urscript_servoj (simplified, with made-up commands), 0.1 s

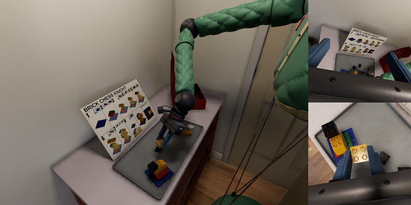R joints 82 9 -124 115 -154 48 -103, 518 222 946, 29 49 -82, 87 -49 1, 30. L joints 6 65 32 123 -88 84 28, 608 541 1471, 65 -41 -64, -15 -89 42, 110. Torso joints 914. Camera 264 651 1437, 48 -72 -50, -85 -53 -4
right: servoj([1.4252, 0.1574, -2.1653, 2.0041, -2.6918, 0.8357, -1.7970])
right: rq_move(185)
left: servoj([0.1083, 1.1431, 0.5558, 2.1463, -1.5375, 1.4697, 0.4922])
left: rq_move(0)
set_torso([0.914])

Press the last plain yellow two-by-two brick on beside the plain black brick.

right: servoj([1.4061, 0.0989, -2.1358, 1.9570, -2.6237, 0.7624, -1.9592])
right: rq_move(255)
left: servoj([0.1084, 1.1430, 0.5577, 2.1452, -1.5365, 1.4706, 0.4913])
